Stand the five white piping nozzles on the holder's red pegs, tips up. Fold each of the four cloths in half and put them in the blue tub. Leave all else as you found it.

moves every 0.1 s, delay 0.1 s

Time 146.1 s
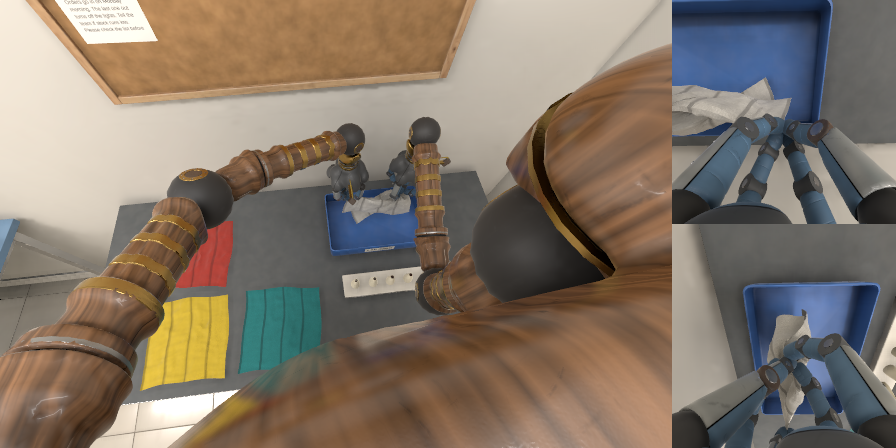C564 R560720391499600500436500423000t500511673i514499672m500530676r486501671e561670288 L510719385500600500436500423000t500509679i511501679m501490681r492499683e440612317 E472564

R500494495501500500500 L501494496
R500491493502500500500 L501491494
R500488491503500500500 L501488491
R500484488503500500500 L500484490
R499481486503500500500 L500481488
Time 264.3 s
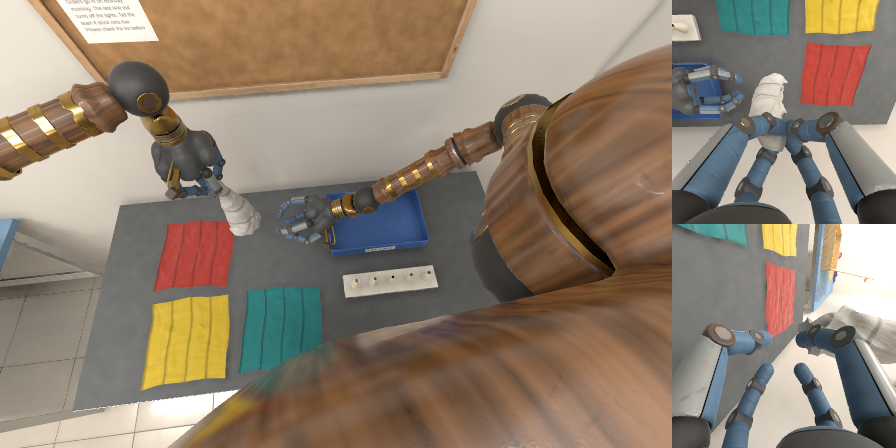C564 R460714354410543492463436567048t500466679i533500679m500533679r466500679e597610360 L423651350500600499436500423003t500512675i511503675m499489675r491500674e348576277 E472564

R500495499t500502499i498500499m500497499r502500499 L499500499500508500500
R500494499500500501500t500507497i491500496m500490496r509500496 L499500498501510500500
R499493499t500502500i498500500m500499500r502500500 L500499498501512499500
R499492499500500501500t500504499i494500498m500494498r507500498 L500499498500515499500
R499491500500500502500t500509496i486500493m500486493r515500493 L500499498500516500500
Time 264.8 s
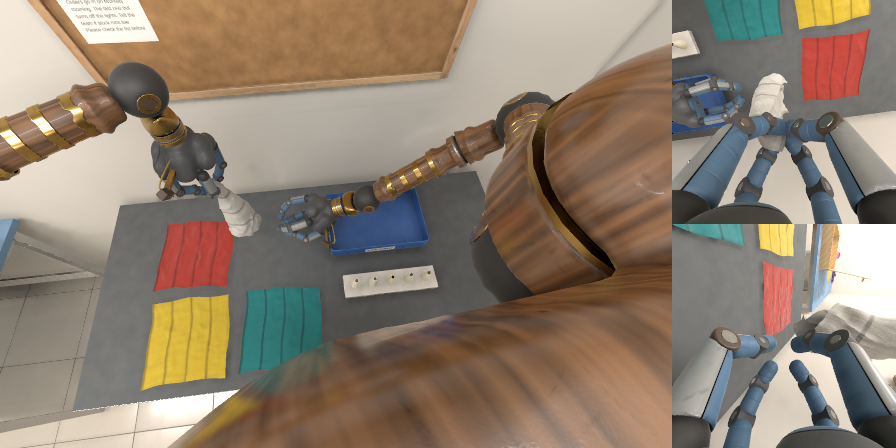C564 R460712354410542492464435567030t500473677i525500677m500524677r475500677e598609360 L423651350500600500424500435003t500512675i511503675m499489675r491500674e348576277 E472564

R499490500t500500501i502500501m500503501r498500501 L500499498500517500500e501494503
R499490500500500501500 L500499499500517500500
R499490500500500501500 L500499499500517500500
R500491499500500502500 L500500498500517500500
R500491499 L499500498500516500500
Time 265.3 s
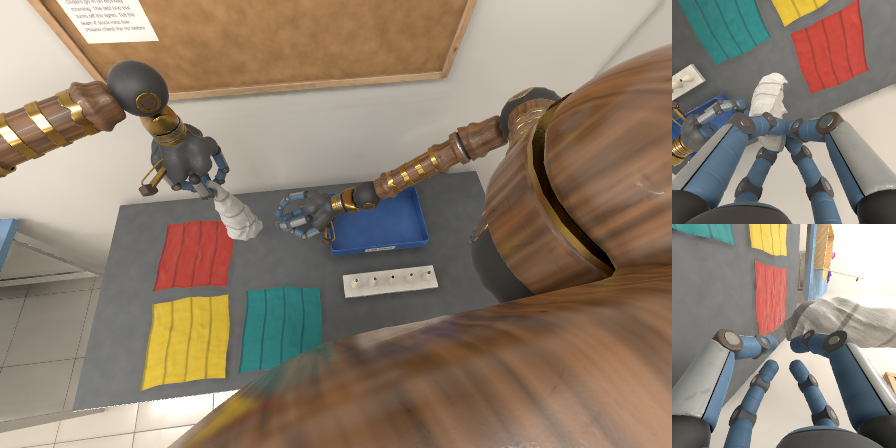C564 R459707354409540492465435567032t500474679i526500678m500526678r474500678e599607361 L423651350500600499408500462003t500512675i511503675m499489675r491500674e348573277 E472564

R499491499500500501500 L500499498501516500500
R499490500499500502500 L500498498501517500500e501496502
R499490499 L500499498500517500500
R499491499500500501500 L499499499500517500500
R499491500500500501500 L500500499500516500500
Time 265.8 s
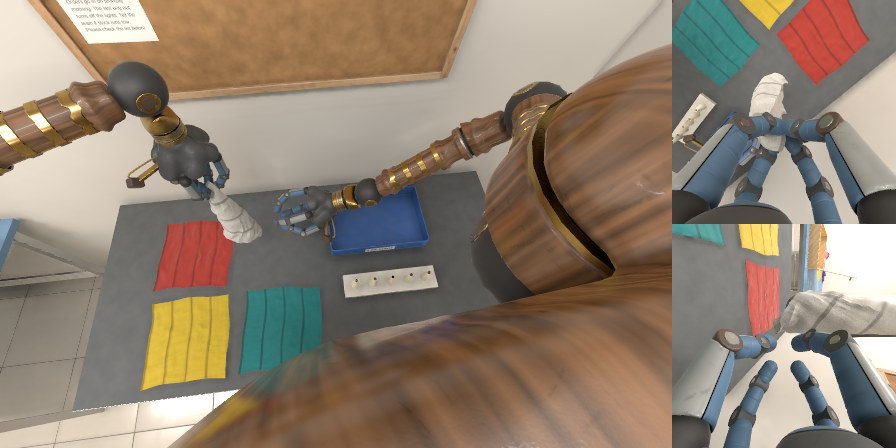C564 R459702355407537491467434568034t500473679i527500679m500527678r473500679e600604362 L423651350500600500400500493003t500512675i511503675m499489675r491500674e348572278 E472564

R499490500500500502500 L500499499500516500500
R499490499 L500499498500517500500e501496502
R499491499500500501500 L500499498501517500500
R499491499500500502500 L500500498501517500500
R499491499 L499500498500516500500
